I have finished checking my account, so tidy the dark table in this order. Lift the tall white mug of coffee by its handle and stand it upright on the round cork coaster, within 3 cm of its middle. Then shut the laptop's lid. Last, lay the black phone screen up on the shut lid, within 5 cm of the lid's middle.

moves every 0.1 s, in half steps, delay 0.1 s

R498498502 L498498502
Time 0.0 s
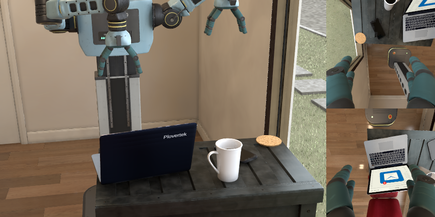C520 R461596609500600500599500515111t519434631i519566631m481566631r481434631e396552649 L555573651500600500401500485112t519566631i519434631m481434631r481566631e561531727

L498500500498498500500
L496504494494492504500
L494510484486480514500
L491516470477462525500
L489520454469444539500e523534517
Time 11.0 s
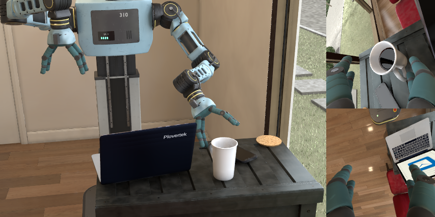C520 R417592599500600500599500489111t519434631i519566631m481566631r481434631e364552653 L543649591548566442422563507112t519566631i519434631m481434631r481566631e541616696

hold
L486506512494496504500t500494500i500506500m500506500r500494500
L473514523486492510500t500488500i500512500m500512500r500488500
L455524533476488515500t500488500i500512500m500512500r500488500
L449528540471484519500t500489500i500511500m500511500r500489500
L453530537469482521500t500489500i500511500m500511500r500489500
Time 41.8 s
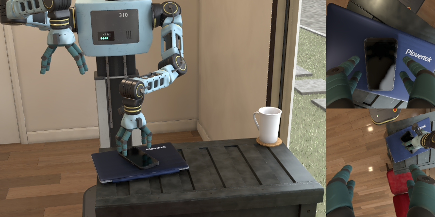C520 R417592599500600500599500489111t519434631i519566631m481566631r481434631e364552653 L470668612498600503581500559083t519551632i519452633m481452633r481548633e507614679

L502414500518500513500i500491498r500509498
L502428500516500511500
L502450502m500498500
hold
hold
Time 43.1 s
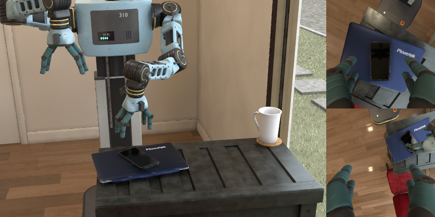C520 R417592599500600500599500489111t519434631i519566631m481566631r481434631e364552653 L470651612490599514581500559097t519557631i519443631m481443631r481557631e507607674

hold
hold
hold
hold
hold
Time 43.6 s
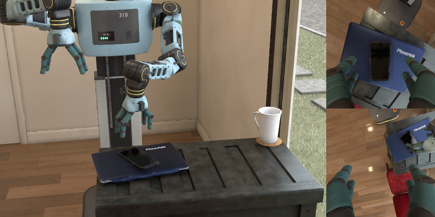C520 R417592599500600500599500489111t519434631i519566631m481566631r481434631e364552653 L470651612490599514581500559097t519557631i519443631m481443631r481557631e507608674

hold
hold
hold
hold
hold
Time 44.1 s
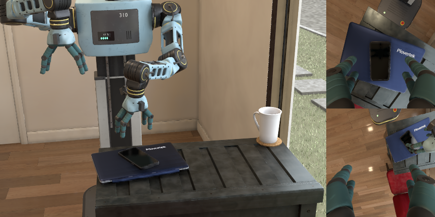C520 R417592599500600500599500489111t519434631i519566631m481566631r481434631e364552653 L470651612490599514581500559097t519557631i519443631m481443631r481557631e507608674

done
